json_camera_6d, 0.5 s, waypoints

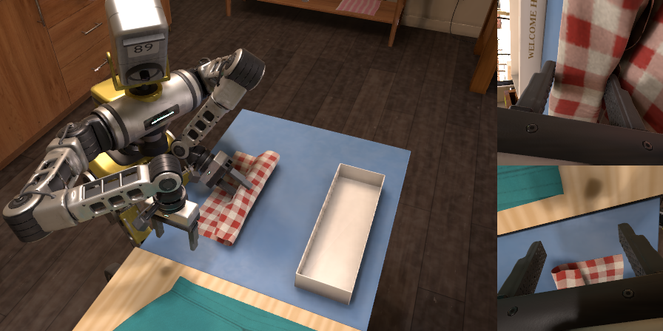R -166 167 1048, -1 73 69, -91 -28 29, 80. L -16 70 1289, 79 60 7, -45 50 73, 52. Base. Camera 1726, 0 -74 -68
{"right": {"position": [-0.166, 0.167, 1.048], "rotation": [-0.409, 0.624, -0.666, -0.913, -0.284, 0.294], "gripper": 0.080}, "left": {"position": [-0.016, 0.070, 1.289], "rotation": [-0.407, 0.616, -0.675, -0.454, 0.504, 0.734], "gripper": 0.052}, "base": [0.000, 0.000, 0.000]}

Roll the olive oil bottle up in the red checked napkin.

{"right": {"position": [-0.166, 0.167, 1.048], "rotation": [-0.409, 0.624, -0.666, -0.913, -0.284, 0.294], "gripper": 0.080}, "left": {"position": [-0.024, 0.064, 1.288], "rotation": [-0.407, 0.624, -0.667, -0.443, 0.504, 0.741], "gripper": 0.060}, "base": [0.000, 0.000, 0.000]}
